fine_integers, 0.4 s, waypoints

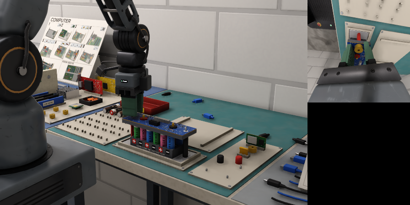R 445 16 898, -1 0 -100, 97 25 -1, 28. Base. Camera -319 -603 1213, 78 56 -29, 58 -81 -1
44525,1577,89803,-19204,-24799,118,2820,0,0,0

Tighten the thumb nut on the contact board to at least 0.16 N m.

44517,1588,89823,-23342,-20935,105,20,10,0,-2
